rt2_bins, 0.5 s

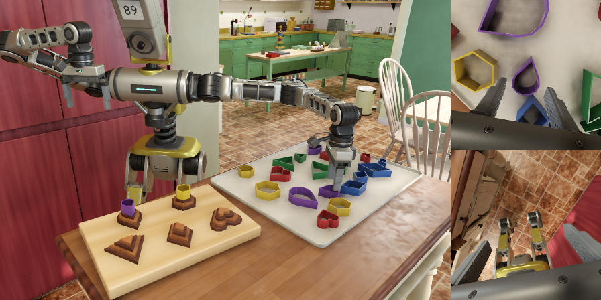R 325 -106 252, 0 0 -100, 0 -100 0, 110. L 324 650 55, 0 0 -100, -99 -10 0, 58. Base. Camera 1271 460 546, -91 -13 -40, -15 99 1

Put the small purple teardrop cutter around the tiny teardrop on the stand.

0 128 128 128 128 128 128 0 128 128 104 128 128 128 121 128 128 128
